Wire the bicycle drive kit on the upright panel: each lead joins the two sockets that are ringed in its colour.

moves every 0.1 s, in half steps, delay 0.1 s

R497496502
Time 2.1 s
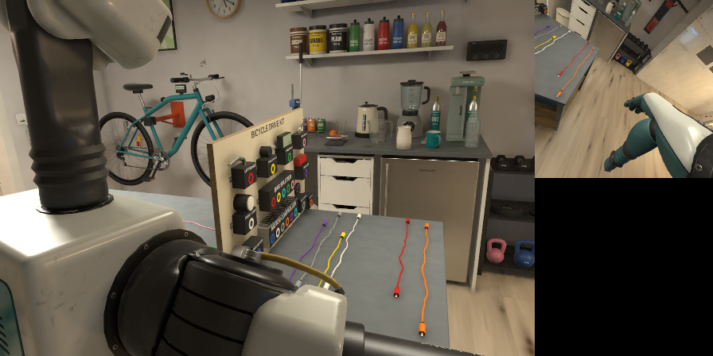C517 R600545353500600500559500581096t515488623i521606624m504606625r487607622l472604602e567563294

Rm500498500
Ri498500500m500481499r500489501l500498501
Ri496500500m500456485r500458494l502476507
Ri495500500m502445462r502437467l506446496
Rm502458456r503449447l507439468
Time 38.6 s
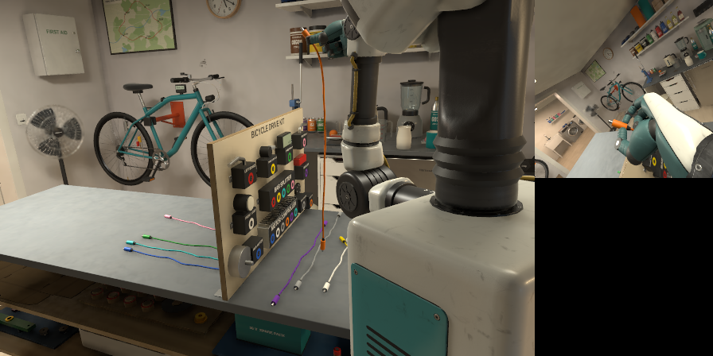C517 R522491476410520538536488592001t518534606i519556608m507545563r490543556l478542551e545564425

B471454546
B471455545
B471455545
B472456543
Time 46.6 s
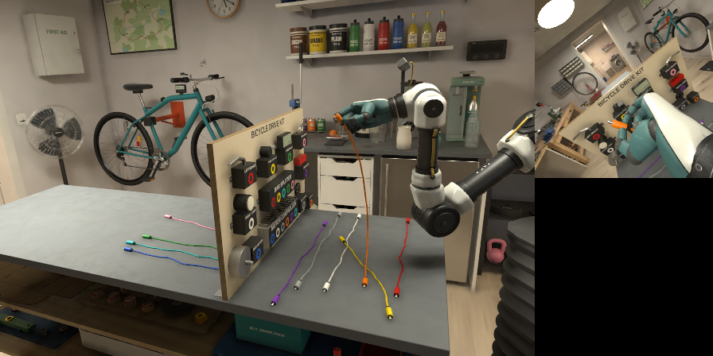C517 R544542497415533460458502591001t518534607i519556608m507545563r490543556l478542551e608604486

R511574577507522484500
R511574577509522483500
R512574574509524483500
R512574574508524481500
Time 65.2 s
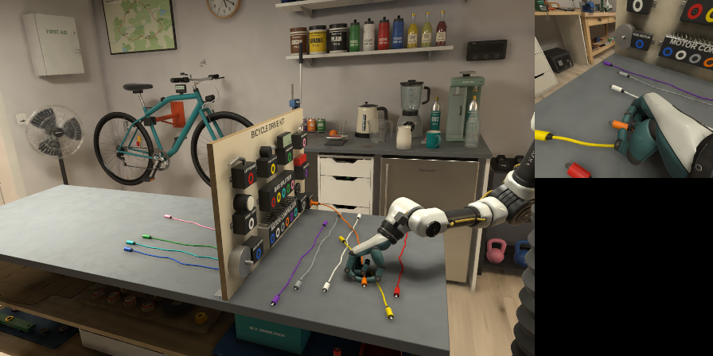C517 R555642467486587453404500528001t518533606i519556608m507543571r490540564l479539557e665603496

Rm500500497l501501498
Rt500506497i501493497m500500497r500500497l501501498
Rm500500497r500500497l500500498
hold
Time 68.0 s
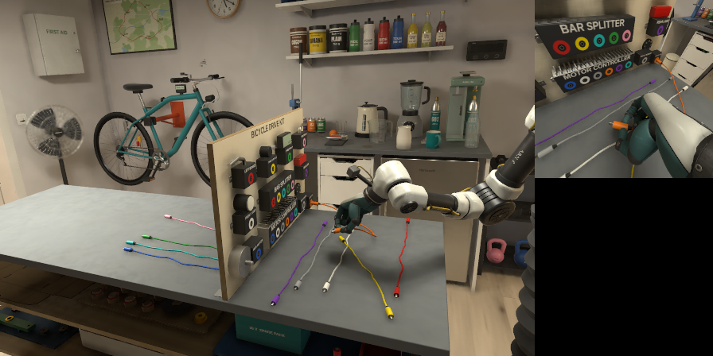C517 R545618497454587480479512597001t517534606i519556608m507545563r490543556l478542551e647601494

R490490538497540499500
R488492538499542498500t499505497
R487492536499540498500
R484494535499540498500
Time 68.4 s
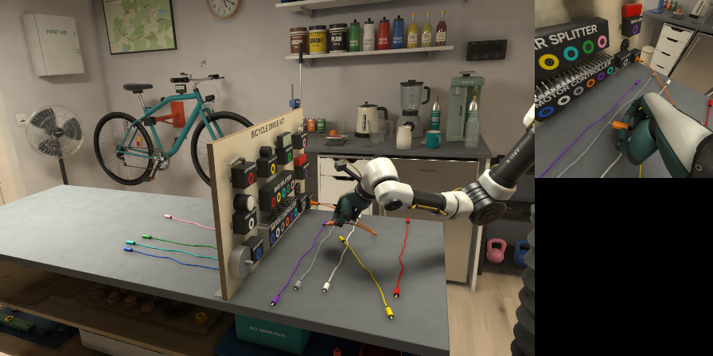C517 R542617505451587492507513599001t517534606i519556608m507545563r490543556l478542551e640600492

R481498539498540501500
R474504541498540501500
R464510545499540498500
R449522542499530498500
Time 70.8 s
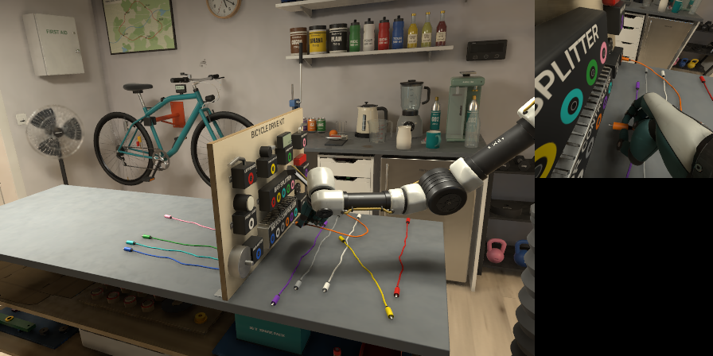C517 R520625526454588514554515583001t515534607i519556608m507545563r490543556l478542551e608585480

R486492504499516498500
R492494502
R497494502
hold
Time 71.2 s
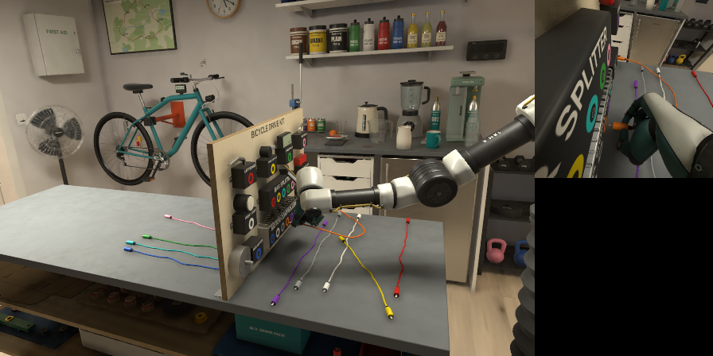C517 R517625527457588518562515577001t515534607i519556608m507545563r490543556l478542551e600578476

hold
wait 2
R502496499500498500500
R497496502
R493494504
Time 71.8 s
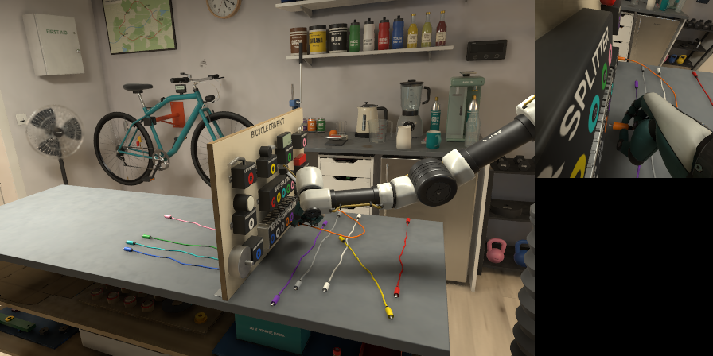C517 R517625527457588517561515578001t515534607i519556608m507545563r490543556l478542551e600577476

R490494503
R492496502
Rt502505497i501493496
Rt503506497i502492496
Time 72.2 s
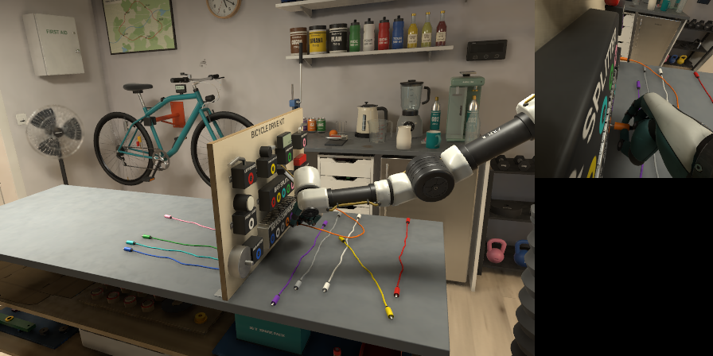C517 R515625528457589517561515578001t514534606i519556608m507545563r490543556l478542551e597574476

Rt503507496i502491495
Rt503508496i502490495
Rt503509496i501489494
R495494503t504516491i503483489m500500501r500500501
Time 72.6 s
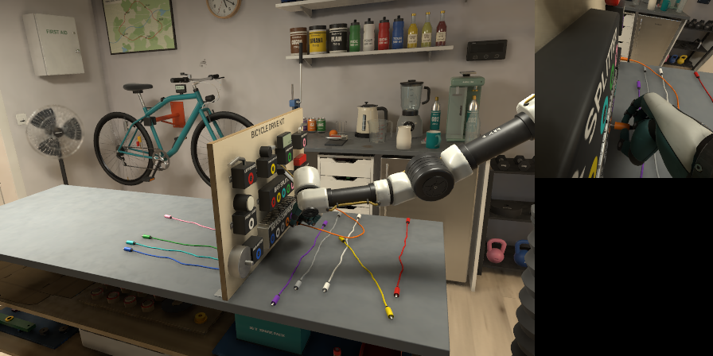C517 R515625528457589517561515578001t514535606i519556608m507545563r490543556l478542551e597574475

R485494507t506522486i505478483
R479494508t506523485i505477482
R478492506m500500499
R480490505r500500499
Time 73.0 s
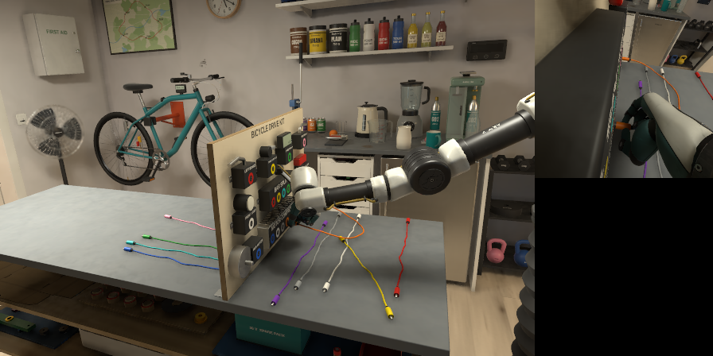C517 R513626528457589517561515578000t512536605i519556608m507545564r490543557l478542551e594569474

R487490501t508522486
R494492501501498502500
R503494501
R504494500
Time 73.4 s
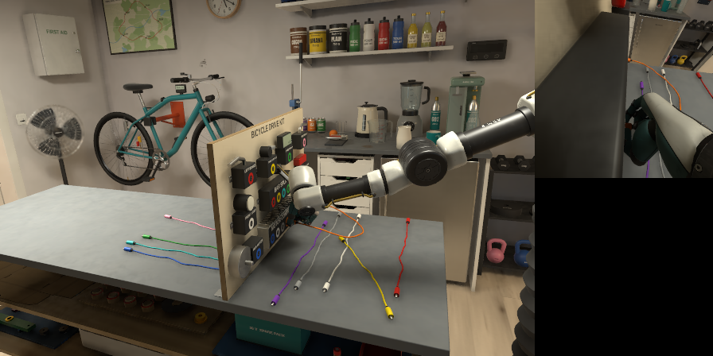C517 R512625529457589517561515578000t511537605i519556608m507545563r490543556l478542551e591563473

R504494500
hold
hold
Rt507517490i503482488
Rt502506497i501493496
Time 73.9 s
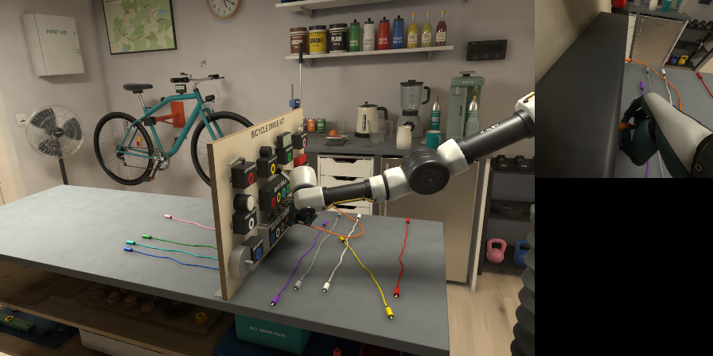C517 R513625529457588517561515578000t511536605i519556608m507545563r490543556l478542551e594569475

Rt500499500i500501500
Rt500497500i500503500
Rt500494502i500505500
Rt503492502i499508499m500499505r500498504l501498502
Rt505494501m500499506r500499503l500499503
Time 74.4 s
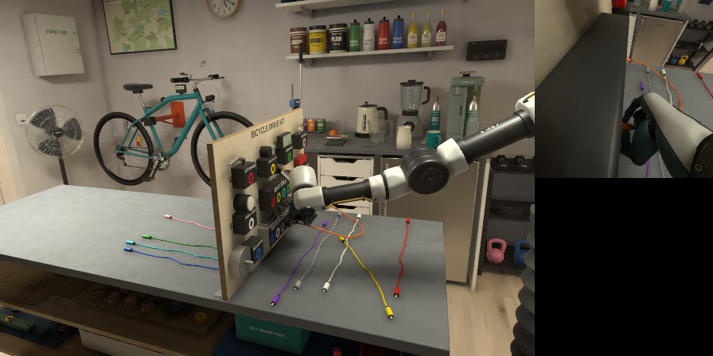C517 R512625529457588517561515578006t511532606i519560608m507545563r490543556l478542551e594569475

Rt505499500i499503500m500500506r500498507l501498506
Ri499500500m499500506r500500504l500499503
Rt502502500m499500505r500500504l501498503
Ri500499500m500499504r500500502l500499503
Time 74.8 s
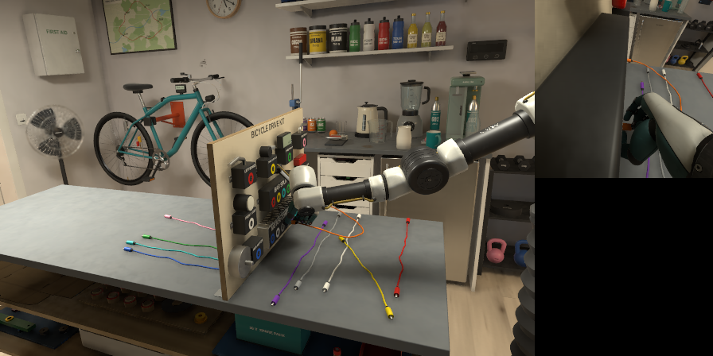C517 R512625529457588517561515578010t516529607i518565608m506544571r490541562l478540556e594569475

Rm500500502r500500502
R505494497r500500502
R507490496m500500501
R508488498r500499501
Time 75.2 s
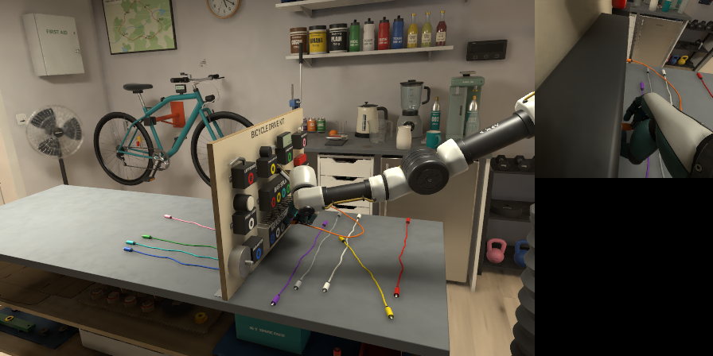C517 R512625529457588517561515578009t517530607i518564608m506544574r490541565l478539559e594569475

R510484497r500499501
R513478495
R516470492
R519464493t500498500i499502500
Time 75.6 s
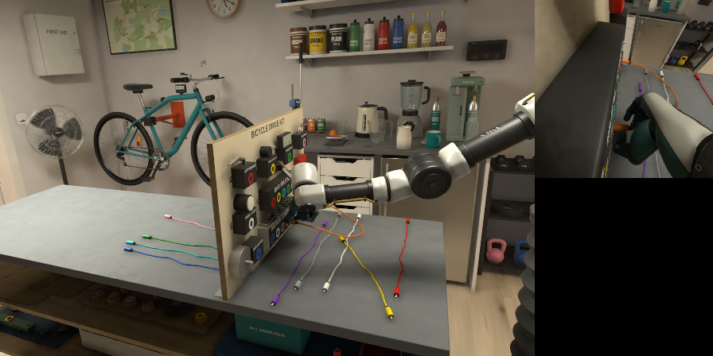C517 R514622528457588517561515578009t517530607i518564608m506543574r490540566l478539559e596572476

R523458491
R524458490
R516468492
hold
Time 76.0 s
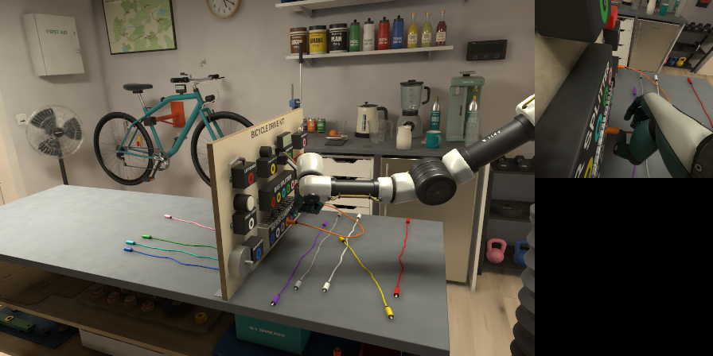C517 R518615527456588517561515578011t517528607i517566608m506543574r490540566l478539559e601578478

R503496498
hold
hold
R505498490501494502500
R508498479503488501500
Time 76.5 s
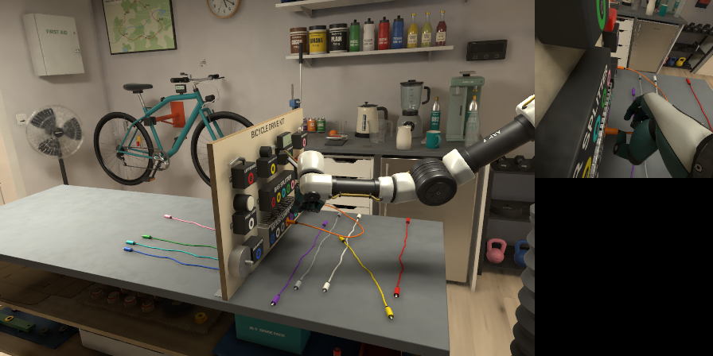C517 R518614527457588517561515578012t517528607i517566608m506543574r490540566l478539559e601578479

R512502469503484501500
R513502467502480499500
R514504461503474501500
R514506457503468501500
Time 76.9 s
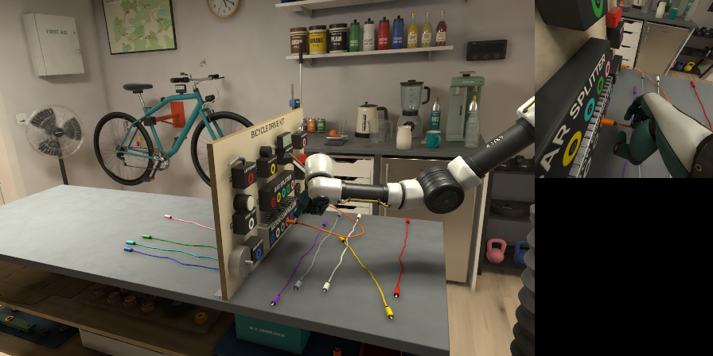C517 R520615521455588513551513585012t517528607i517566608m506543574r490540566l478539559e606584478

R514510454504466502500
R516510453504464502500
R514510454504464502500
R513510460504466502500
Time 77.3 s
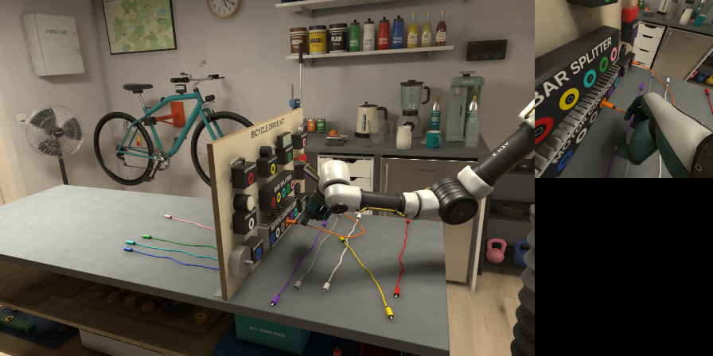C517 R522618512452587504530512595012t517528607i517566608m506543574r490540566l478539559e615592479

R508508467501472502500
R508506474501478502500
R507502480501484502500
R507502484501488502500
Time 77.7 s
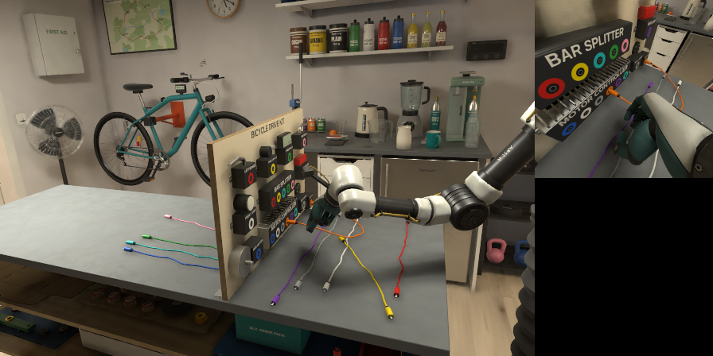C517 R524620506451587497512510599012t517528607i517566608m506543574r490540566l478539559e622596479

R504498491501492502500
R504498495
hold
hold
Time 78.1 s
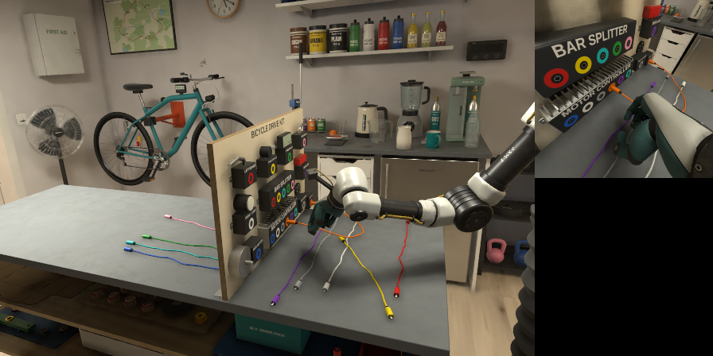C517 R524620504450587495507510599012t517528607i517566608m506543574r490540566l478539559e624598479

hold
B499499502
B495495507
B489489516
B483483525
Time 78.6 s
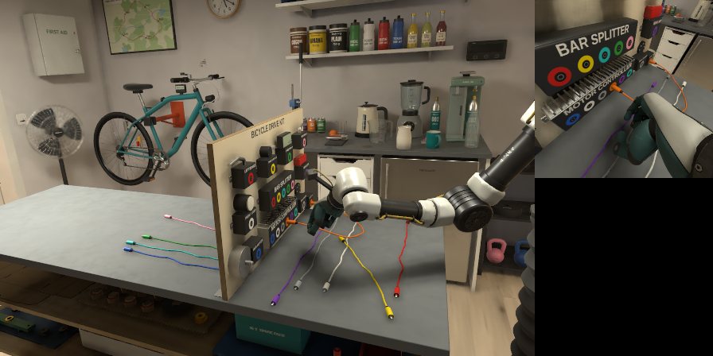C517 R524620503450587494506510599012t517528607i517566608m506543574r490540566l478539559e625598480

B479477532
B475473537
B472469542
B469467546
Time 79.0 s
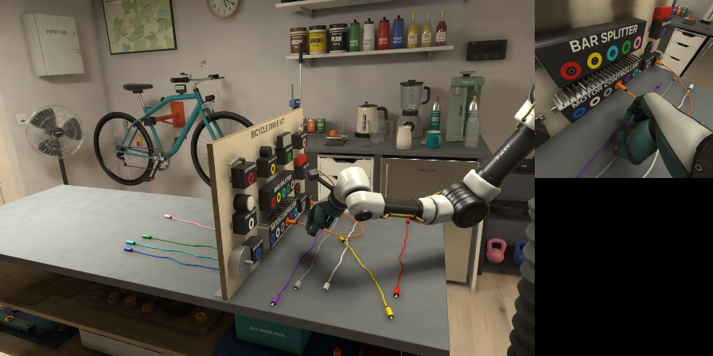C517 R523620501451587490497510599012t517528607i517566608m506543574r490540566l478539559e625598486

B469466548
B469467547
B471468545
B473471541
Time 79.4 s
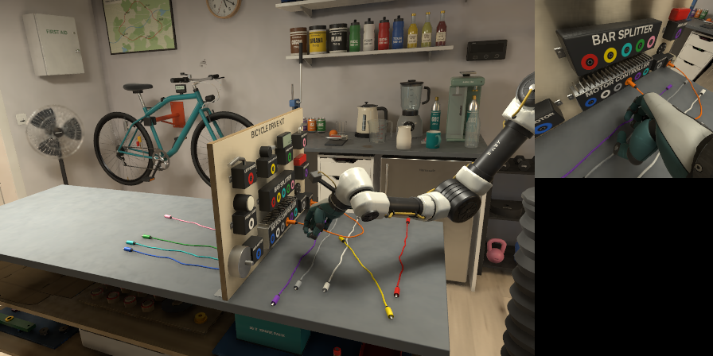C517 R522620496453587483483510598012t517528607i517566608m506543574r490540566l478539559e625598494

B476474536
B480479529
B486485522
B492491513
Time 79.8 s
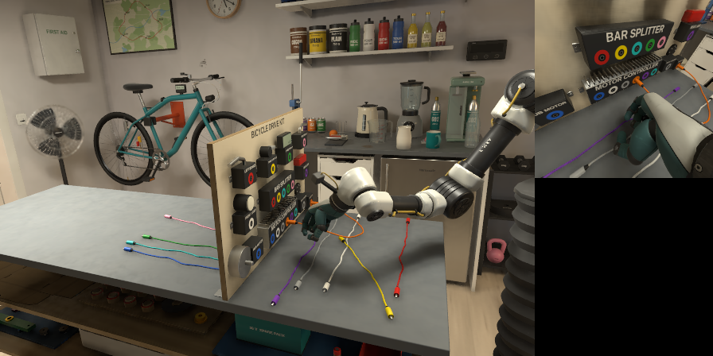C517 R521620492455586478474510596012t517528607i517566608m506543574r490540566l478539559e624598501

hold
hold
hold
hold
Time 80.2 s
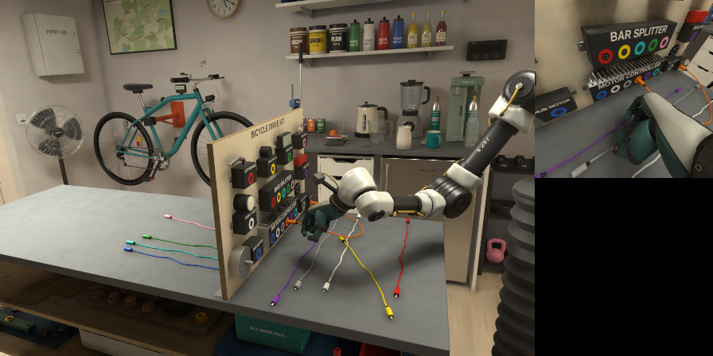C517 R521620491455587478472510596012t517528607i517566608m506543574r490540566l478539559e624598502

hold
hold
hold
hold
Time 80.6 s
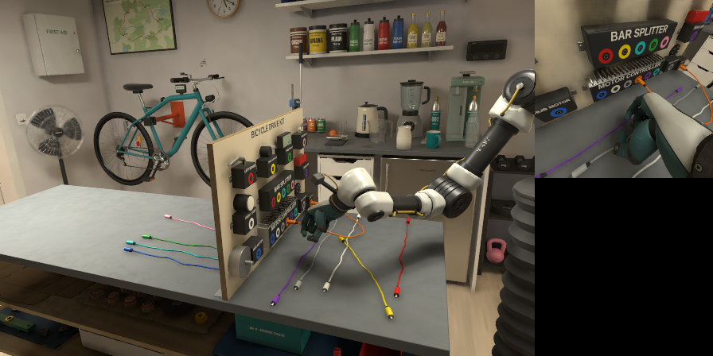C517 R521620491455587478472510596012t517528607i517566608m506543574r490540566l478539559e623598502

hold
R501498497500494500500
R500498496501488502500
R499500494501484502500
R498500492503480501500
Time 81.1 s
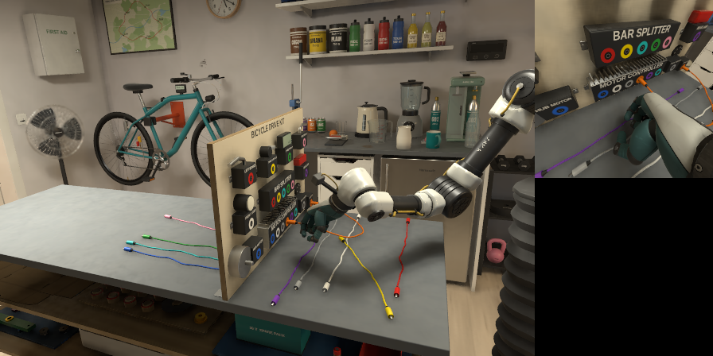C517 R520621491456587476469510595012t517528607i517566608m506543574r490540566l478539559e624598503

R496500489503472501500
R493502485503466501500
R492502484504462502500
R494504483504462502500
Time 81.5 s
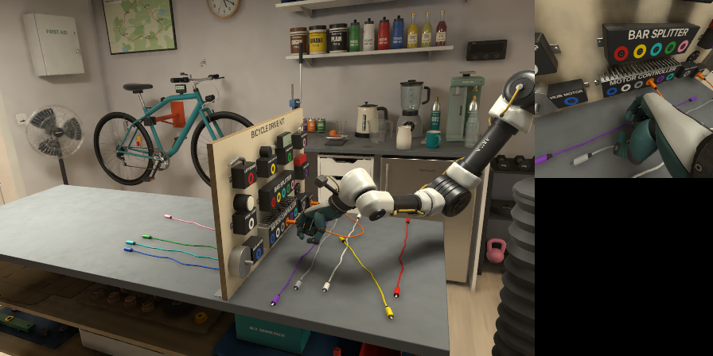C517 R519622488460587470453508588012t517528607i517566608m506543574r490540566l478539559e625598506

R494504483502460503500
R496502481502460503500
R496502481502460503500
R498502480504460502500
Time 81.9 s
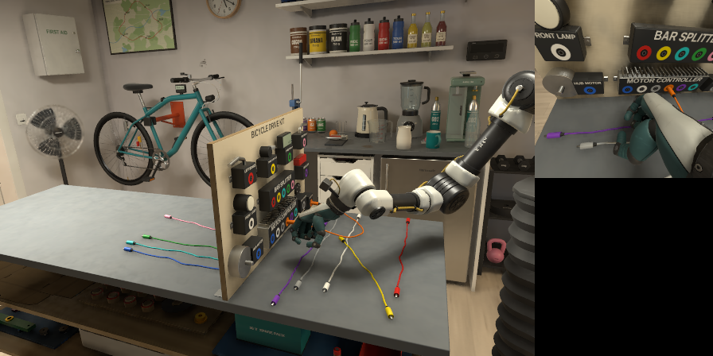C517 R518623485468587463431505572012t517528607i517566608m506543574r490540566l478539559e626598511

R499504482503462505500
R498504485503464505500
R501504486502472503500
R500500488502478503500
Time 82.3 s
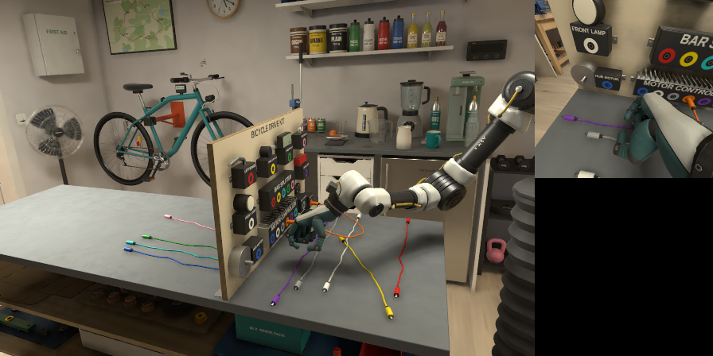C517 R517625481476587457414502552012t517528607i517566608m506543574r490540566l478539559e626597516

R501498490502484503500
R501498495501486502500
R502498496
hold
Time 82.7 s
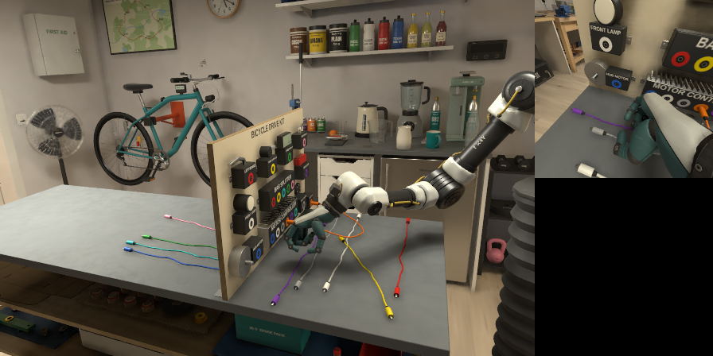C517 R517625479480587456408500540012t517528607i517566608m506543574r490540566l478539559e626596517

hold
hold
R495514480
R485532460
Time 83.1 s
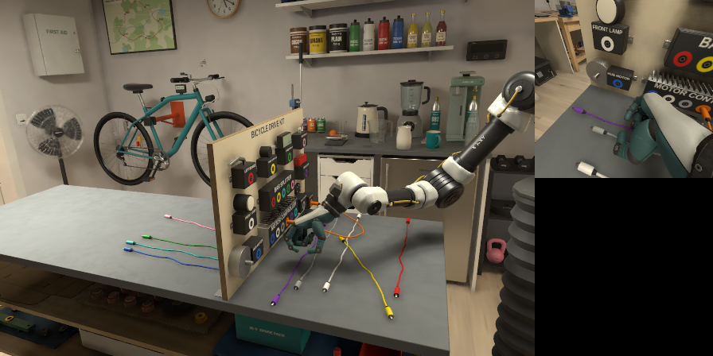C517 R517625479481587455408500539012t517528607i517566608m506543574r490540566l478539559e626596518

R479546442
R479546442
R487544459
R497540479
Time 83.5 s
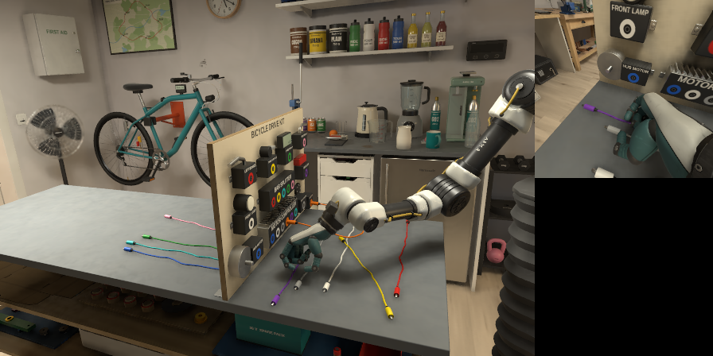C517 R513635469481587455408500539012t517528607i517566608m506543574r490540566l478539559e624598505

R501532495
R504524500
R503516501
R503510501
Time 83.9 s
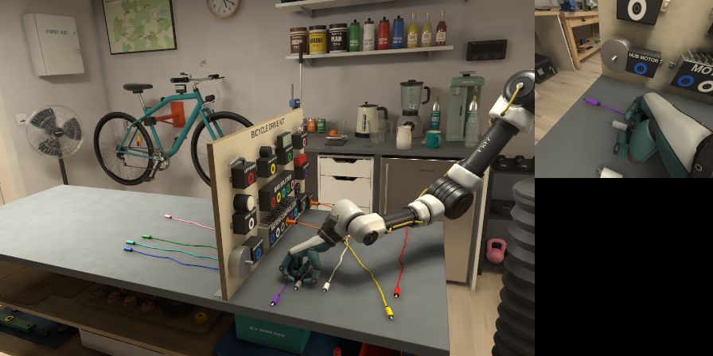C517 R513641467481587455408500539012t517528607i517566608m506543574r490540566l478539559e623598500

R502504499
hold
hold
Rt500505500i501495500
hold
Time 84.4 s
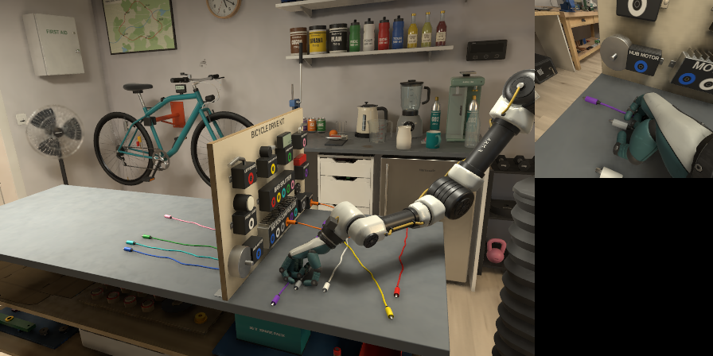C517 R513642467481587455408500539011t517528606i517566608m506543574r490540566l478539559e623598500

Ri501495500
Ri500495500
Ri500495500
Rt500501500i501495500
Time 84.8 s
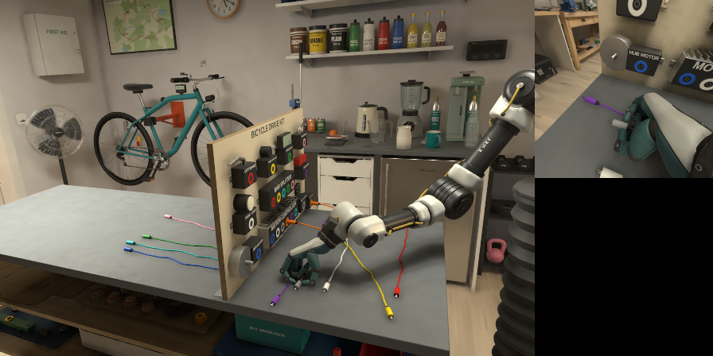C517 R513642468480587455408500539005t518533606i518562608m506543574r490540566l478539559e623598500

Rt500502500i501494500
R504500500t500503500
Rt500501499i500498498
Rt500504498i500495497m500500498r500500498l501501499
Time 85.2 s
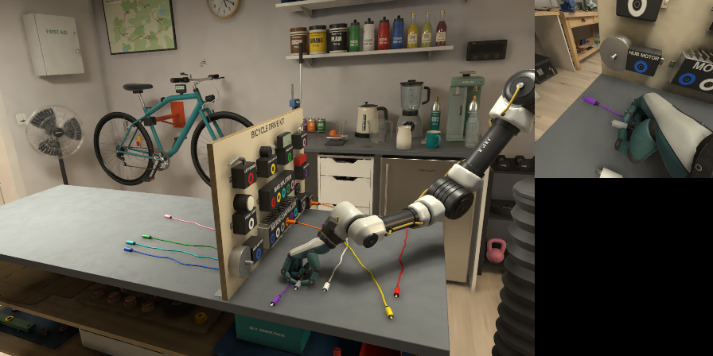C517 R512642468480587455408499539002t518534607i519558609m506543574r490540566l478539559e623598500

Rt501506497i501493496m500500497r500500497l501501497
Rt501507497m500500497
Rm500500497r500500497
Rm500500497r500500497l500500498
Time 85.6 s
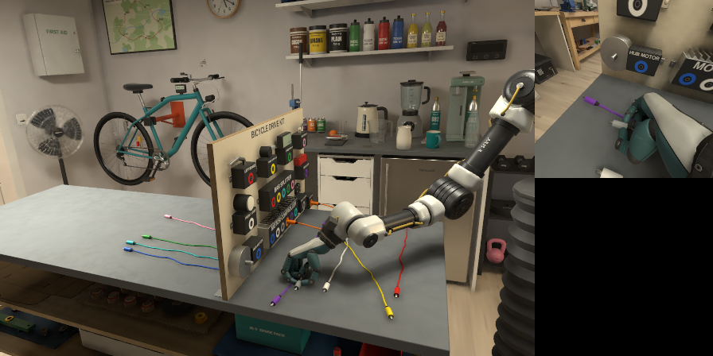C517 R512642467481587455408500539001t518535606i519557608m506543572r490540563l479540557e623598500

Rm500500497l500500498
Rm500500497r500500497l500500498
Ri501493497m500500497l500501498
Rm500500497r500501497l500501498
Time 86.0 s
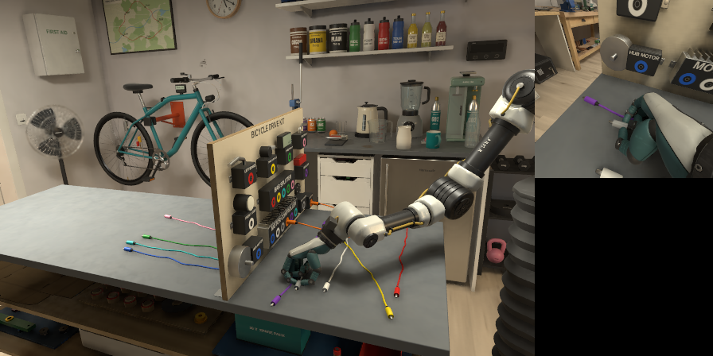C517 R512642467481587455408500539000t518535606i519557608m506543567r490540560l479540554e623598500

R504496500t501509496i502490495m500500497l500501498
R504488500t501510495i502489494
R504478500t501511495m500501498r499501498l500501499
R502468499t501508497i502492496l500501499
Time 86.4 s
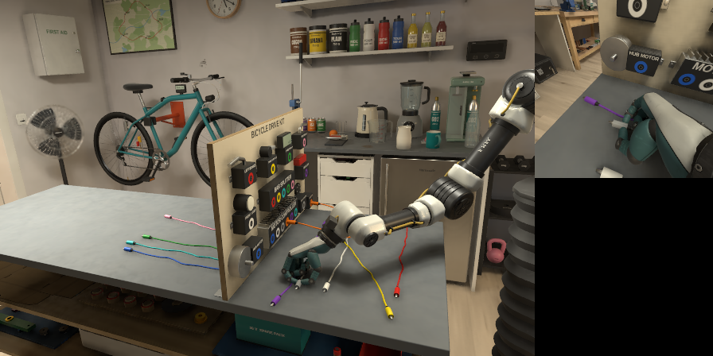C517 R513641467481587455408500539000t517535606i518557608m506544564r491541558l478541552e623598500

R504456500501502502500t501505498i501495497
R508442502503502505500m500501499r500502499
R520430507505506513500i500494497
R532422511509512523500
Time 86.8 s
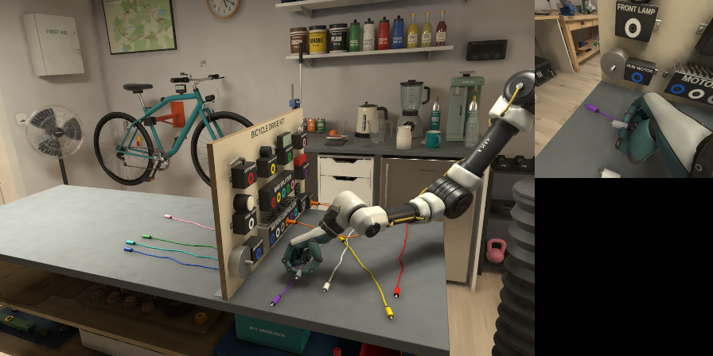C517 R513633468478587457409497540001t517535606i518557608m506545563r490543556l478542551e624598502

R544418515512516528500
R550412517512518532500t501507497i502493496
R555410518512518532500t501508496i502492495
R559412521513520534500t501509496i502491495
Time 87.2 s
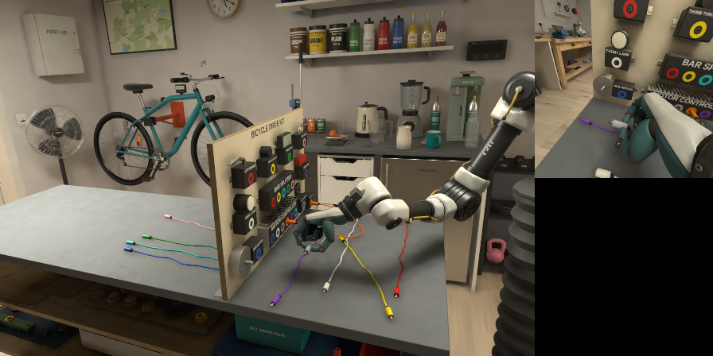C517 R521617472458584467416477549001t518535606i519557608m506545562r490543556l478542551e632602506

R560414522512520535500t501510495i501490494
R562416521512520535500t501511495i501489494
R564414522512520535500
R565414524512520535500
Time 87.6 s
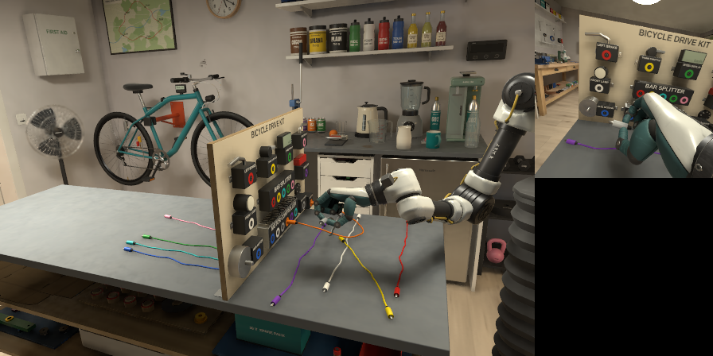C517 R532600477435574480431455557001t517535606i518556608m506545562r490543556l478542551e643606508

R567414523512520535500
R567416523512520535500
R570414523512520535500
R570416523512520535500
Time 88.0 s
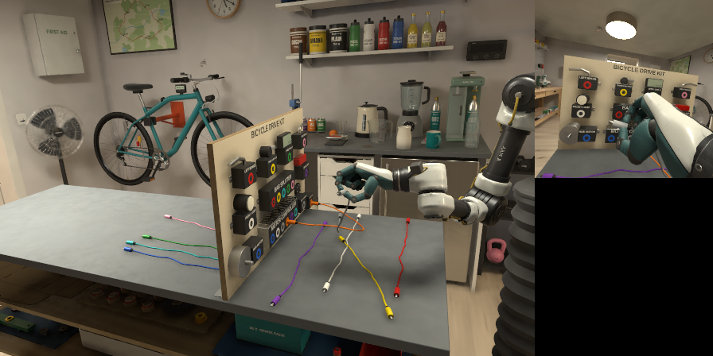C517 R544583482418557496452436561001t517535606i518556608m506545562r490543556l478542551e653609508

R569416522512520535500
R570416519511520533500
R571416518511520533500
R570416516512520535500
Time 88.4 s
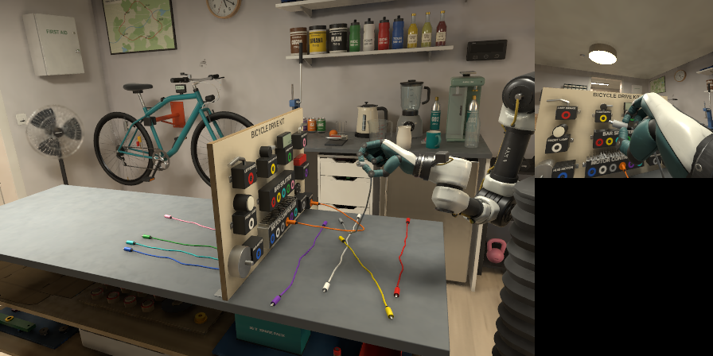C517 R558565488408537511477424560001t517535606i519556608m506545562r490543556l478542551e660610508

R569416514512520535500
R569416514512520535500
R570416512509520534500
R571418509509520534500
